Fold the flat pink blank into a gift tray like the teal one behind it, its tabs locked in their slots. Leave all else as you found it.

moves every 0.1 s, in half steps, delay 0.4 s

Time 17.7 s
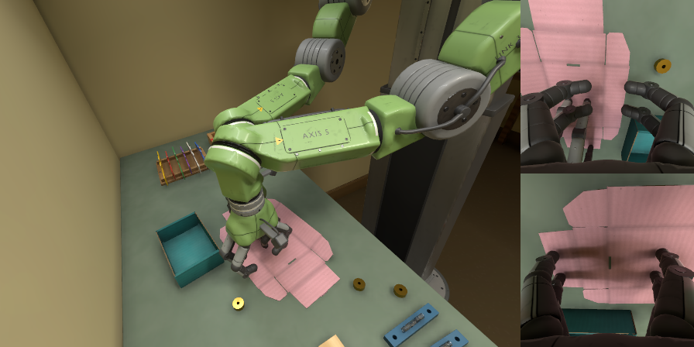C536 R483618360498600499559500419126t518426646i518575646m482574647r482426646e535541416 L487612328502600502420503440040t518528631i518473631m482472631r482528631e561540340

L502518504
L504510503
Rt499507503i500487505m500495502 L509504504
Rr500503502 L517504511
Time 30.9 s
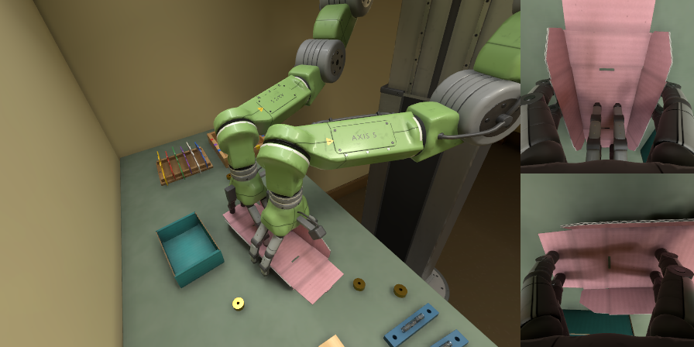C536 R483618361499600500561500421126t519426646i518574647m482574646r482426646e535542416 L502615338493599508421499438121t518570647i518433647m482434647r482569646e581548344

hold
Li500511501
Lt501500500i500503500m500501500r500498500
Rm500498501 L496502497t500504499i500498499m500496499r500503499
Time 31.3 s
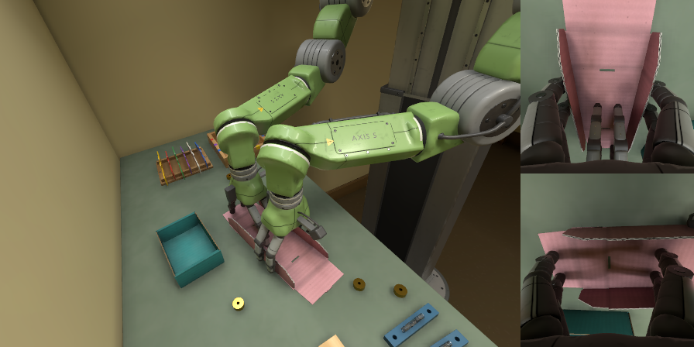C536 R483618361499600500561500421126t519426646i518574647m482574646r482426647e535542416 L502616338494599508421500438098t518557650i518443651m482444651r482556651e581548344

Lt500506499i500495498m500493498r500507498
Ri500485505 Lt500506499i500494498m500493498r500508498
Rt500506502 Lt500504500i500494499m500494499r500508499
Lt500497499i500501499m500501499r500500498
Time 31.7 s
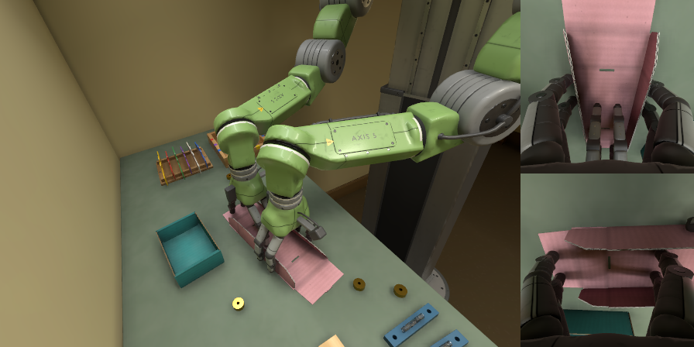C536 R483618361499600500561500421126t519426646i518574647m482574646r482426647e535542416 L502616338494599508421500438096t518556649i518444651m482445651r482555651e581548344

Rt500506503 L499504498i500502499m500502499r500498498
Lt500497499i500502499m500501499r500499498
Lt500501500i500498499m500498499r500503499
Lt500503501i500495500m500494500r500506500
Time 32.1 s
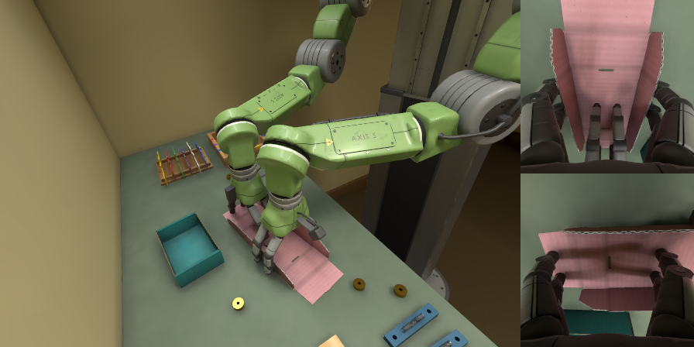C536 R483618361499600500561500421126t519426646i518574647m482574646r482426647e535542416 L502616338493599508421500438112t518564648i518436648m482436649r482564649e581548344

Lt500509500i500493500m500491499r500509499
Rt500505502r500503501 Lt500510500i500494500m500491499r500509499
Rm500497502 Li500494500
Lt500503500r500503500
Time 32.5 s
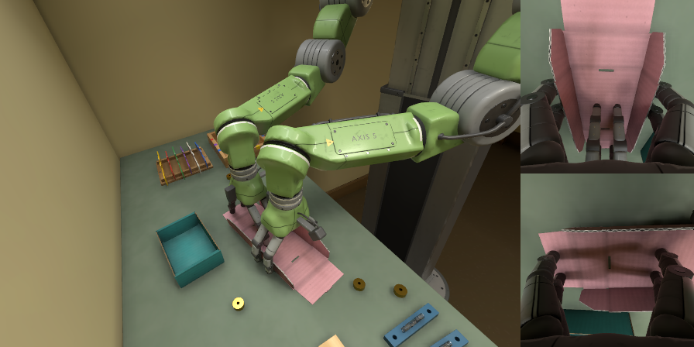C536 R483618361499600500561500421126t518426647i518574647m482574646r482426647e535542416 L502616338493599508421500438109t518561647i518437647m482437648r482563647e581548344

Rt500505501 Lt500501500i500498500
Rt500504501m500497501
R505528509 Lt500498500m500503500r500497500
R504506507r500503501 Li500502500m500509500r500491500
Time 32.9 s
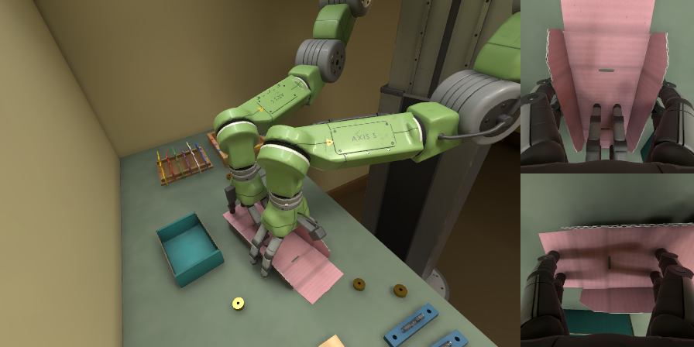C536 R483618361499600500561500421126t518426647i518574647m482574647r482426647e535542416 L502616338493599508421499438126t518574646i518427647m482426646r482573646e581548344

R504478507 Lm500512500r500490500
R503446505i500486504 Lt500497502i500504502m500501501r500499501
R502420504504498503500t500498500i500496501m500500499r500499500 Lt500494502i500509503m500503503r500496503
R504434503501478502500t500497499i500510497m500502499r500498499 L504498503
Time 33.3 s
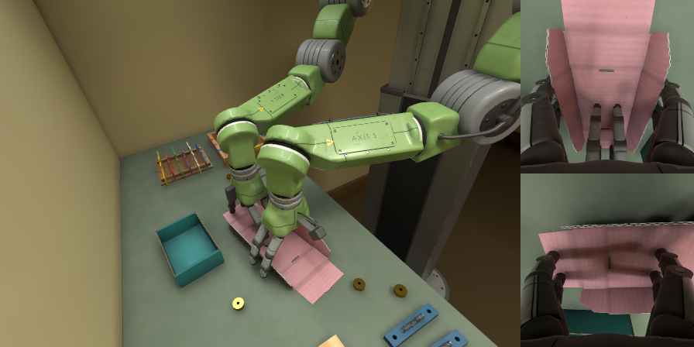C536 R483618361499600500561500421126t518426647i518574647m482574647r482426647e535542416 L502616338493600508421500438126t518575646i518424646m482426646r482574646e581548344

R504464503500454500500i500513496r500498499 Lm500508502r500494502
R498484505499440498500 Lt500497500i500503500r500495501
R493486508497436499500t500499499i500505498 Li500501500
R489492514497436499500r500499500 Lt500498500i500503500r500496500
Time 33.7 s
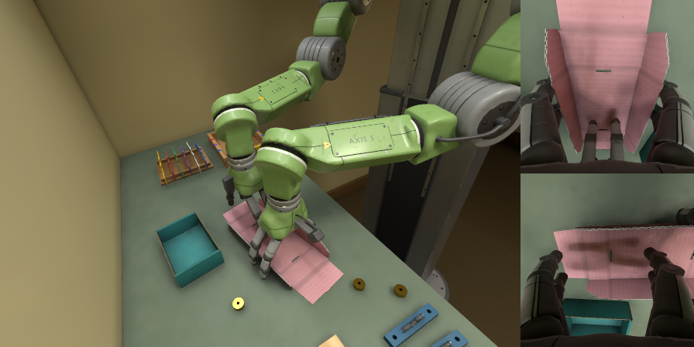C536 R483609362498600502560503420115t518429648i518560651m482571648r482428648e536540418 L501616337494600508421500438126t518572647i518428647m482432647r482568647e582549344

R487496518497436499500 Lm500502500r500498500
R489502522497436499500
R489504519497438499500 Lt500498500i500503500m500505500r500496500
R489508519497438499500 Lt500496500i500503500
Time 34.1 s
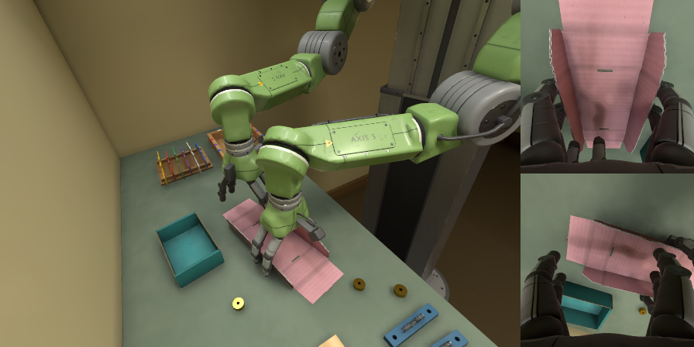C536 R483603363498600500586502448126t518427647i518573647m482574647r482427647e537537419 L502616338494599508421500438117t518567648i518434648m482437649r482564649e582548344

R489510517497436499500 Lt500496500i500503500m500505500r500496500
R489510517497436499500e496490500 Lt500496500i500503500m500505500r500496500
R489508514498436501500e493488499 Lt500497500i500503500m500506500r500496500e497494499
R492506511497438499500 Li500503500
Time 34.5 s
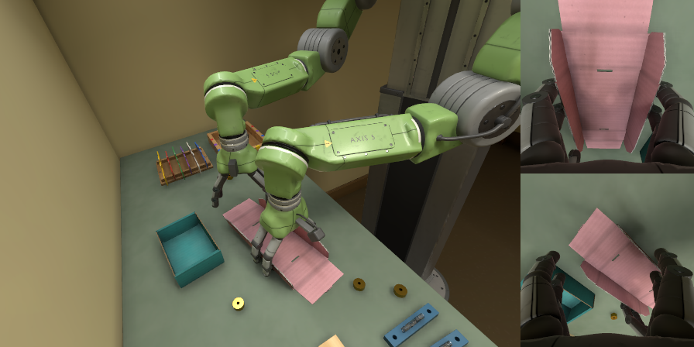C536 R480603366500600498600500491126t518426646i518573647m482574647r482426647e537536420 L501616338494599508421500438113t518566648i518437649m482438648r482562649e582548344

R497506508497440499500
R498502505498460501500 Lr500496501
R501500502 Li500501500
R503498501500496500500
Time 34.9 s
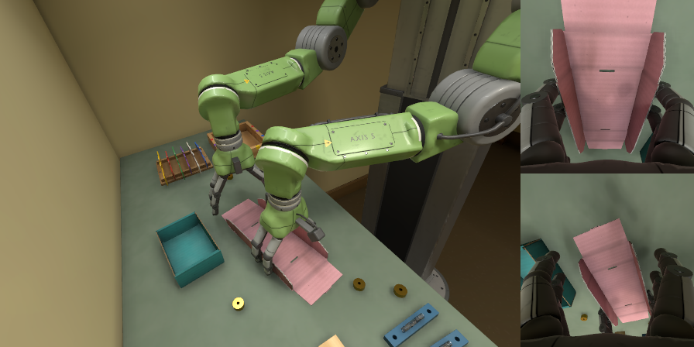C536 R477605370502600496593500536126t518426646i518573647m482574647r482426647e536534420 L501616337494600508421500438106t518561648i518440648m482440648r482559648e581548344

R502498499500500500500
hold
hold
L503498501
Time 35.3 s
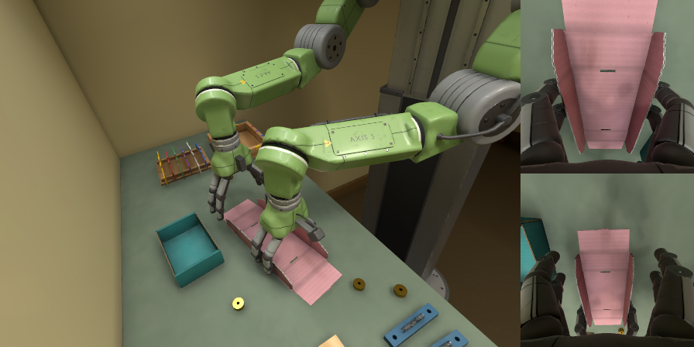C536 R477606371503600496579500562126t518426646i518573647m482574647r482426647e536534420 L501616338494600508421500438104t518561648i518441648m482441648r482559648e582548344

L505496502
hold
hold
hold
R502514499
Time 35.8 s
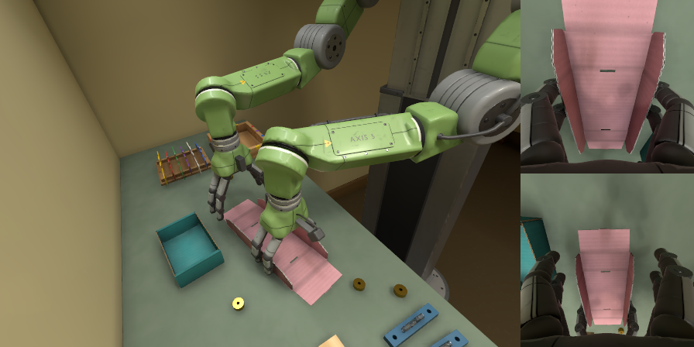C536 R477606371503600496579500562126t518426646i518573647m482574647r482426647e535534420 L501616338494599508421500438104t518561648i518440648m482441648r482559648e582548344

R503526496
R504534495
R505534497
R503534496
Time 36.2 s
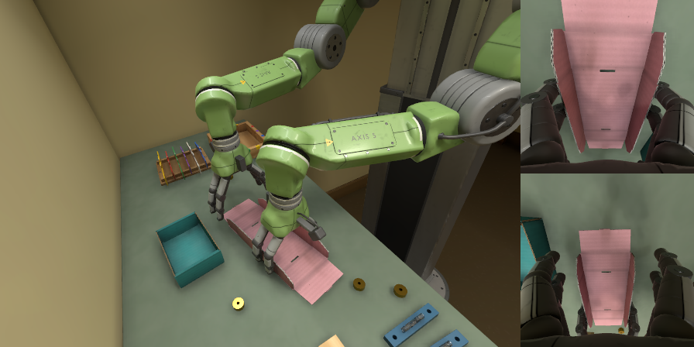C536 R477606371503600496579500562126t518426646i518573647m482574647r482426647e536534420 L502616338494599508421500438104t518561648i518440648m482441648r482559648e582548344

R503530496
R502518499
R503506501
hold
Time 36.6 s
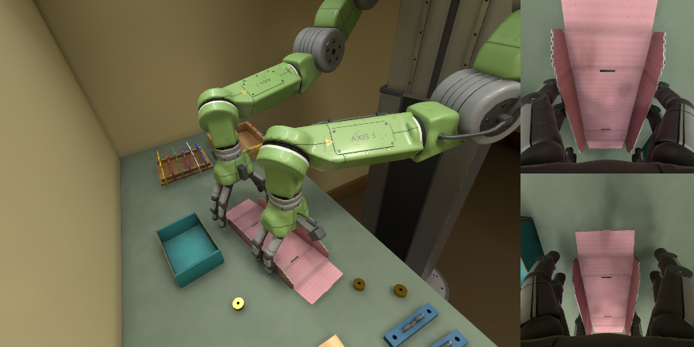C536 R477612370504600496579500562126t518426646i518573647m482574647r482426647e535536419 L502616338494600508421500438104t518561648i518440648m482441648r482559648e582548344

Rt500503500i500498500m500497500r500503500
Rt500509500i500492500m500492500r500509500
Rt500512500i500489500m500488500r500511500
Rt500511500i500490500m500489500r500511500
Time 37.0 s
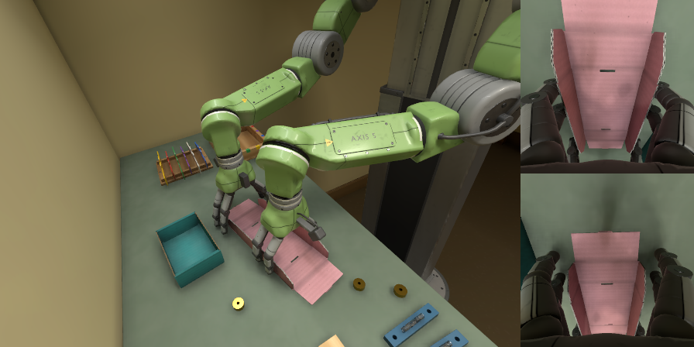C536 R477616369503600496579500561126t518426646i518573647m482574647r482426647e534537419 L502616338494600508421500438104t518561648i518440648m482441648r482559648e582548344

Rt500508500i500490499m500489499r500511499
Rt500505500i500490500m500489500r500511500
Rt500504500i500490500m500489500r500511500 Lm500505501
Rt500505500i500489500m500500501r500498500
Rt500507500i500489500m500503500
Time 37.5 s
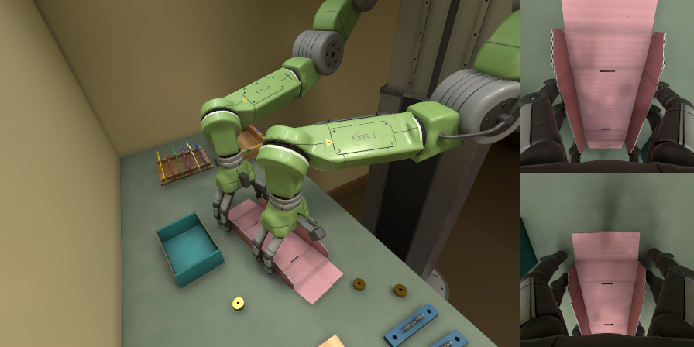C536 R477616369503600496579500561108t518439647i518562647m482562647r482438647e534537419 L502616338494600508421500438104t518561648i518440648m482441648r482559648e582548344

Rt500508500i500489500
Rt500508500i500489500
Rt500508500i500495500
Rt500507500i500495500
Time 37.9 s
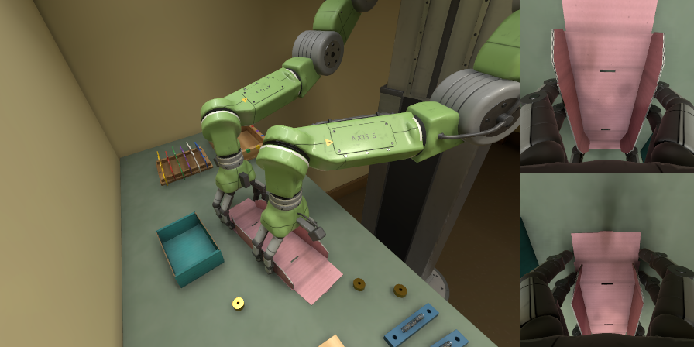C536 R477616369503600496579500561086t518446647i518548647m482554647r482445647e534537419 L502616338494599508421500438104t518560648i518441648m482441648r482559648e582548344

Rt500505500
Rt500504500
Rt500503500
Rt500504500
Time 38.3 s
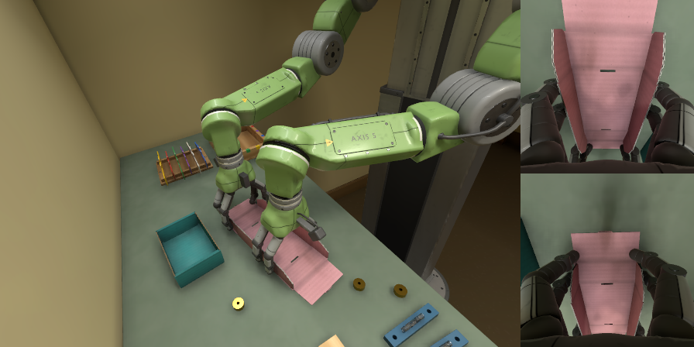C536 R477616369503600496579500561066t518455647i518538647m482556647r482442647e534537419 L502616338494599508421500438104t518560648i518441648m482441648r482559648e582548344

Rt500500499i500498499m500499500r500501500
Rt500503500i500492499m500492501r500508501
Rt500508499i500485497m500484501r500517501
Rt500514497i500479494m500476499r500525500
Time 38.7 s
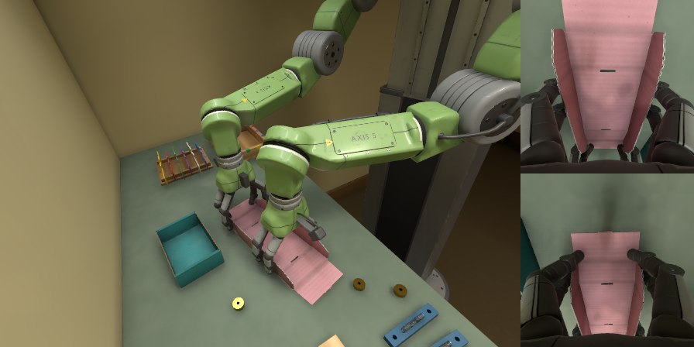C536 R477616369503600496579500561058t518461647i518535647m482556647r482442647e534537419 L502616338494599508421500438104t518560648i518441648m482441648r482559648e582548344

Rt500512497i500483495m500479499 Lm500504501
Rt500515497i500482496m500478497r500521497
Rt500490503i500519505m500497500r500504500
Rm500503500r500499500
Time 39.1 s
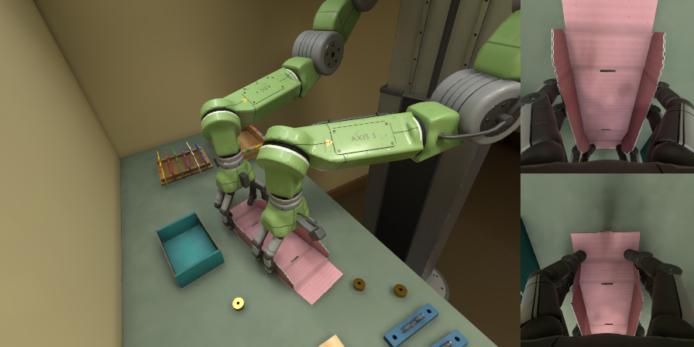C536 R477616369503600496579500561046t518466646i518528646m482551647r482448647e534537419 L502616338494599508421500438104t518560648i518441648m482441648r482559648e582548344

Ri500522504m500507501
Rm500505500r500497500
Rr500498500
Rm500502500r500498500
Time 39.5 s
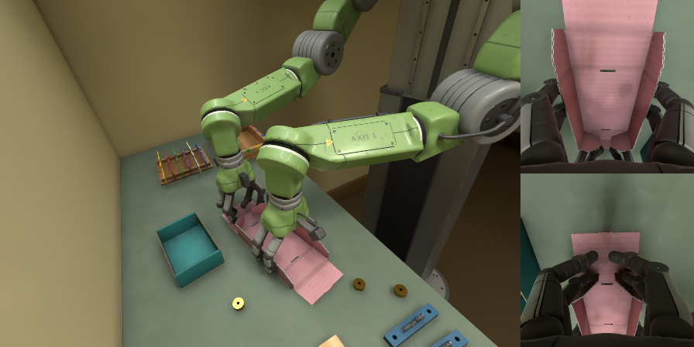C536 R477616369503600496579500561017t518479644i518512643m482528646r482470646e534537419 L502616338494599508421500438104t518560648i518441648m482441648r482559648e582548344

R506498495
R511498487497500499500
R513496486496500497500m500499500
R513496486495500496500t500503500i500497500m500501500
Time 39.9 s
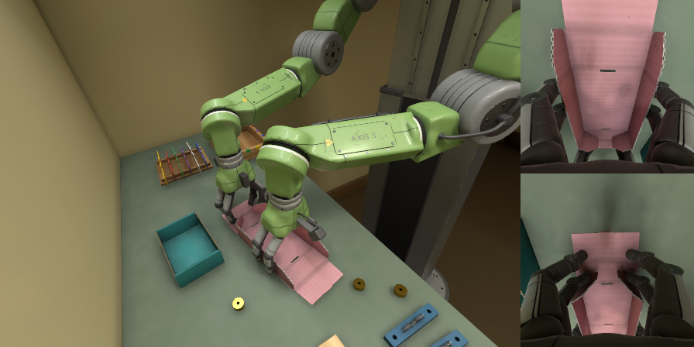C536 R477616369503600496579500561052t518466647i518534647m482536647r482466647e534537419 L502616338494599508421500438104t518560648i518441648m482441648r482559648e582548344

R511494490495500496500t500509500i500492500m500501500
R508494494496500497500t500513500i500488500m500501500
R504496495495500498500t500513500i500488500m500501500
R504498495495500498500t500502499i500497499m500495499r500505499
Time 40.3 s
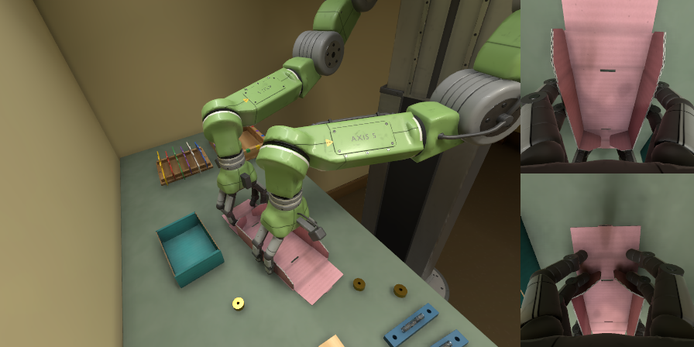C536 R479616367504600495579500561052t518466647i518534647m482537647r482465647e534537419 L502616338494600508421500438104t518560648i518441648m482441648r482559648e582548344

R505496497t500506498i500491497m500485498r500515498
R507496496499500498500t500511495i500484494m500476495r500523495
R506496495t500514495i500480493m500475494r500524494
R506498495t500512496i500484495m500482495r500518495
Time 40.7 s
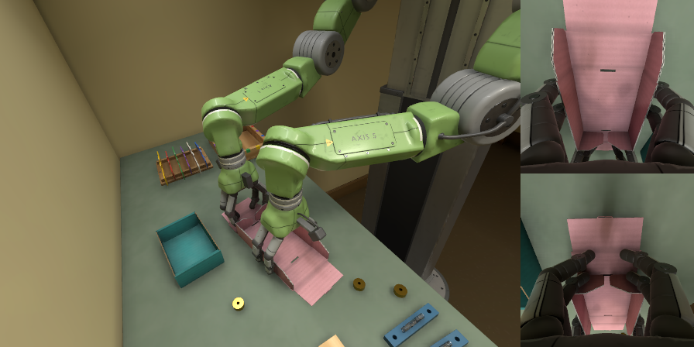C536 R480615366506599492579500562029t518478647i518524647m482536647r482465647e535537419 L502616338494599508421500438104t518560648i518441648m482441648r482559648e582548344

Rt500504499i500492498m500490498r500510498
Rt500488504i500515506m500511506r500488506
Rm500516508r500483508
Rm500517507r500482507
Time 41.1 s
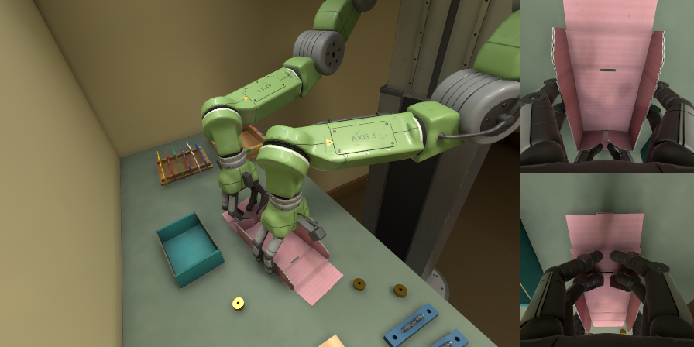C536 R481615365508599490579500562003t518489643i518509642m482516643r482485643e535537419 L502616338494599508421500438104t518560648i518441648m482441648r482559648e582548344

Rt500497501m500511503r500488503 Lt500499500i500503501m500507501r500493501
R502500499m500507501 Lt500493501i500511501m500515501r500485501
Rr500496500 Lt500488501i500519502m500524501r500477501
Rm500502500r500499500 Lt500488501r500477501
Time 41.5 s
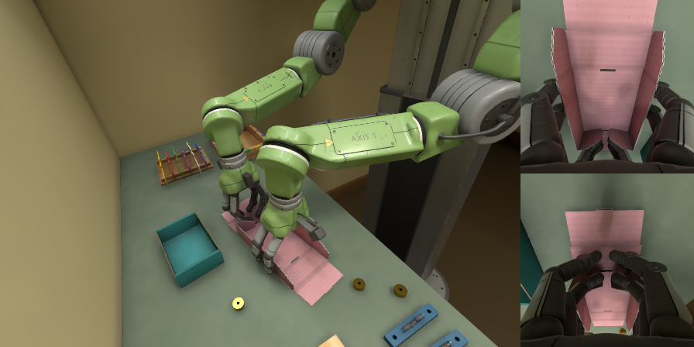C536 R481615364508599490579500562015t518483645i518514645m482517646r482484646e535537419 L502616338494599508421500438104t518560648i518440648m482441648r482559648e582548344

R504498498m500501500r500500499 L501498502501500502500i500517501r500477501
Rm500500499r500501499
Rm500499499r500501499
R501500502m500498499r500502500
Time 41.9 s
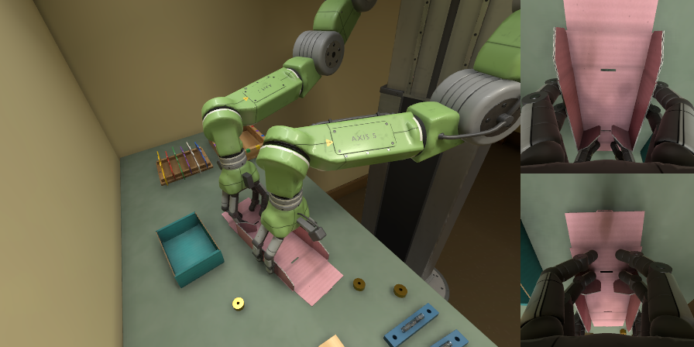C536 R481615364508599490579500562023t518480646i518519646m482525649r482474649e535537419 L502616337494600508421500438099t518558648i518443649m482443648r482558648e582548344

R496500506497500499500m500498499
R495498512496500497500m500498499r500502499
R492498515496500497500m500498499r500503499
L503500501
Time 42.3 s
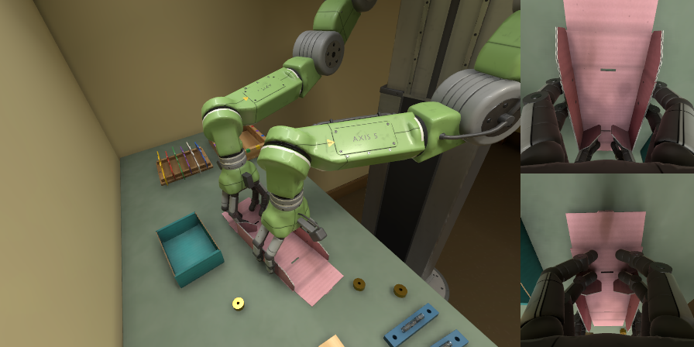C536 R481615364508599490579500562023t518480646i518519646m482524648r482476647e535537419 L502616337493599508421500438098t518558648i518444649m482444648r482557648e582548344

Rm500498500
hold
hold
R504498498 Lt500492501i500513501m500518501r500482501
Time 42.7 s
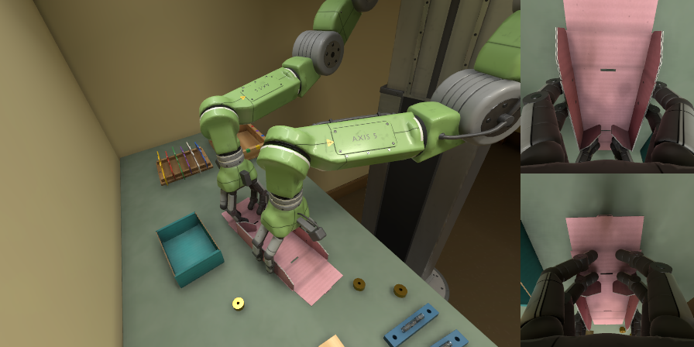C536 R480615366509599488579500561023t518480646i518519646m482522647r482479647e534537419 L502616338493599508421500438098t518558648i518444649m482444648r482557648e582548344

R506500495504500503500 Lt500496501i500508501m500513501r500487501
R508500494 Lt500498500i500504500m500509501r500491501
R506498495504500503500 Lt500499500i500502500m500507501r500493501
R504498498 Lt500501500i500501500m500505501r500495501
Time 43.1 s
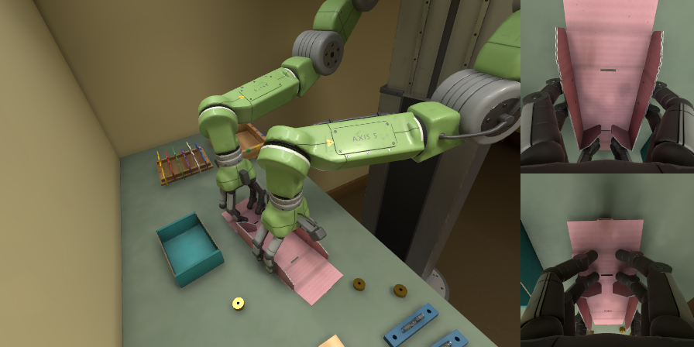C536 R479615366509599488579500562023t518480646i518519646m482520647r482480647e534537419 L502616338493599508421500438098t518558648i518444649m482444648r482557648e582548344

Li500499500m500504501r500496501
Lt500501500i500498500m500503500r500497500
Lt500501500m500502500r500496500
Li500500501m500501500r500498500
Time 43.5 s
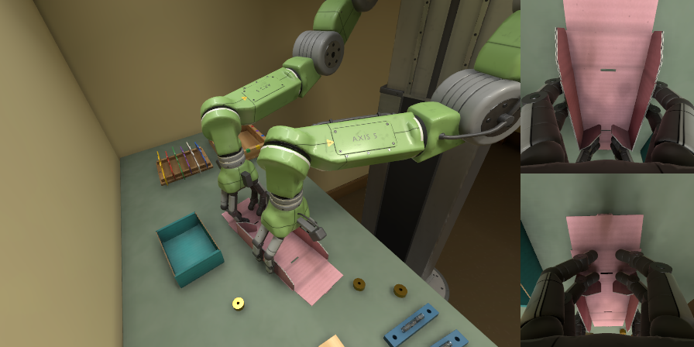C536 R480615365508599490579500561023t518480646i518519646m482520647r482480647e534537419 L502616338493599508421500438101t518559648i518442648m482443648r482558648e582548344

Li500501500m500501500
Li500501500r500499500
Li500500499
Lt500499500i500502500m500504500r500497500
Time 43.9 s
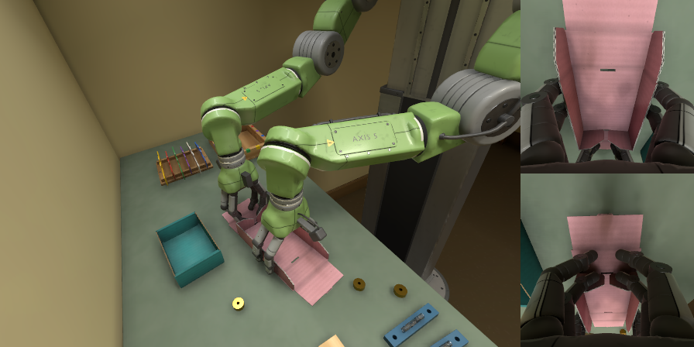C536 R480615365508599490579500561023t518480646i518519646m482520647r482480647e534537419 L502616338493599508421500438104t518561648i518440648m482442648r482558648e582548344

Lt500493501i500510501m500512501r500488501
Lt500487502i500519502m500521502r500479502
Lt500487501i500519501m500522501r500478501
Li500518501r500478501
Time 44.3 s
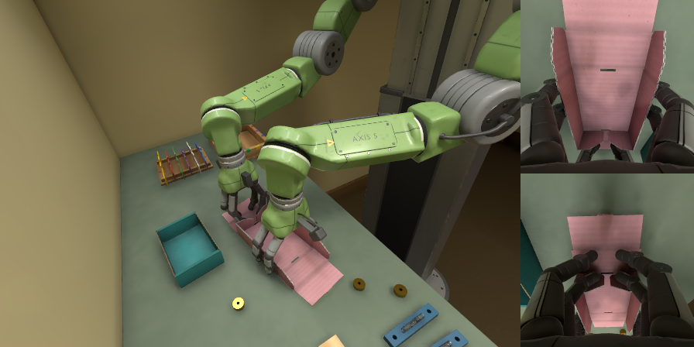C536 R480615365508599490579500561023t518480646i518519646m482520647r482480647e534537419 L502616338493599508421500438105t518561648i518440648m482441648r482559648e582548344

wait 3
R501498502
R500498504m500501500
R496500506497500499500
R494500510496500497500
R493498513496500497500
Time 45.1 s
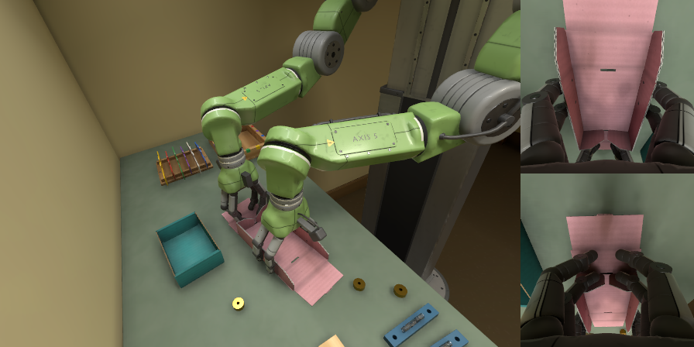C536 R480615365508599490579500561023t518480646i518519646m482520647r482480647e534537419 L502616338493599508421500438098t518558648i518443648m482443648r482557648e582548344

R496498509
Rm500499500
hold
hold
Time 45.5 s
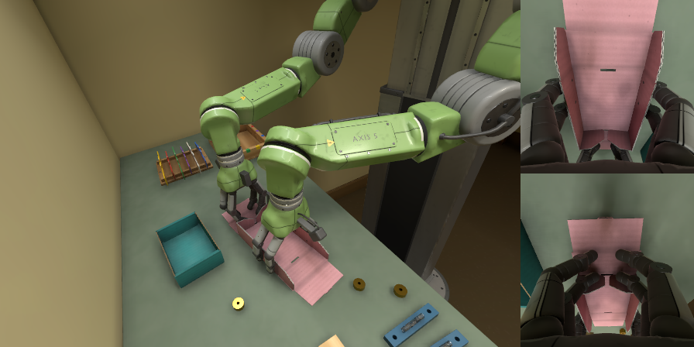C536 R479615366509599489579500561023t518480646i518519646m482520647r482480647e534537419 L502616338493599508421500438098t518558648i518443648m482444648r482557648e582548344

R491494514490500494500
R480490531485500488500
R461490551488500490500
R451494566493500495500t500502500i500498500m500497500r500503500 L501498502
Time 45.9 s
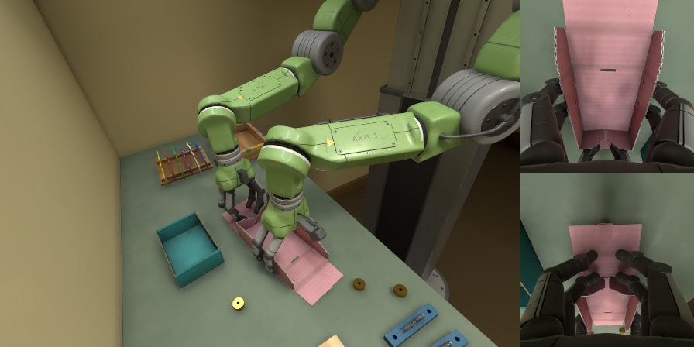C536 R479615367509599488579500562023t518480646i518519646m482520647r482480647e534537419 L502616338493599508421500438098t518558648i518443648m482444648r482557648e582548344

R446500570494500496500t500504500i500496500m500496500r500504500 L501490502
R454506564493500495500r500504500 L501480502
R471506540t500501500m500497499r500503499 L502472499
R492506515499500498500t500505498i500491497m500490496r500510496 L502468499
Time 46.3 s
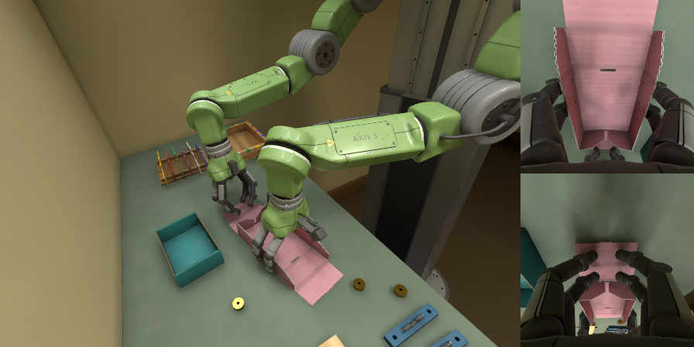C536 R473614375515597480579500562023t518480646i518519646m482520647r482480647e532537420 L502616338493599508421500438098t518558648i518443648m482444648r482557648e582548344

R503504501500500500500t500500501i500499500m500498500r500502500 L502472499
R505504497t500504499i500494498m500494498r500506498 L503480501
R507502492t500499501i500504502m500505502r500495502 L504490500
R511500487500500500500
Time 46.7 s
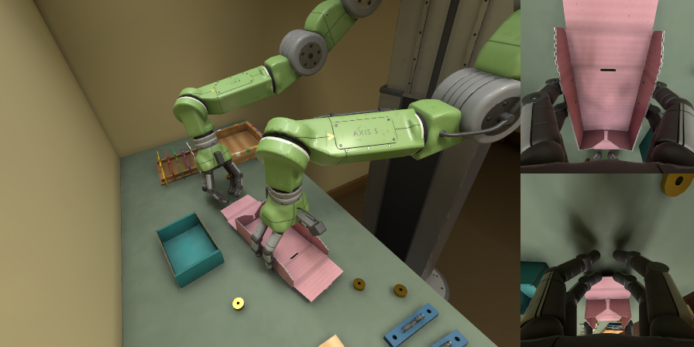C536 R465615385519595476579500562016t518483646i518515646m482515646r482485646e526536421 L502612338493599508421499438098t518557648i518443648m482444648r482557648e583548344

R511498487
R509498491m500502501r500498501
R506494495
R505490497 L503502501
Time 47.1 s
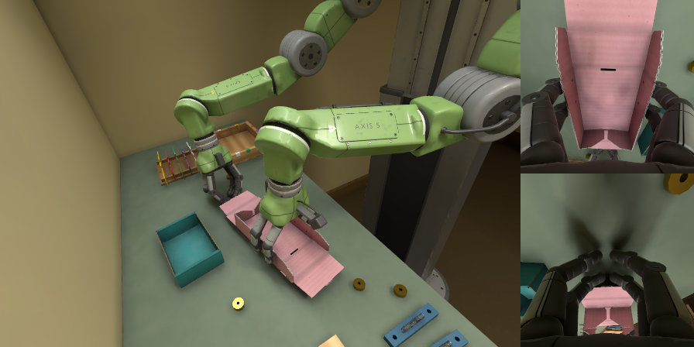C536 R466616384519595476579500562010t518486646i518512646m482512645r482488645e525537421 L502608338493599508421499438098t518557648i518443648m482444648r482557648e583547344

R505486497 L501504502
R505484497 L501506502
R504482495 L501510502
R508480494 L501516502
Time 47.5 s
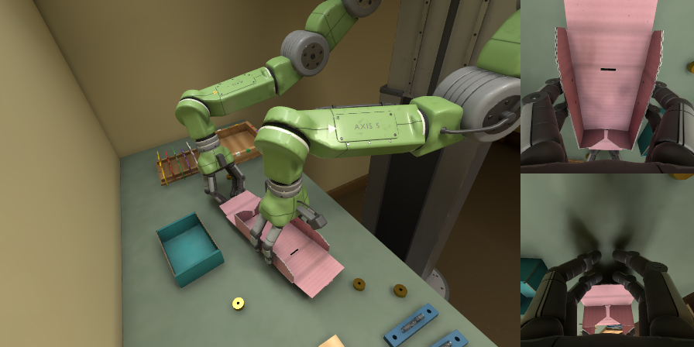C536 R467615383519595476579500562014t518485646i518515647m482515647r482484647e527537421 L502609338493599508421500438098t518557648i518443648m482444648r482557648e583547344

R511482490 L501520502
R511484487 L501520502
R514486484 L502518499
R516486483 L502516499
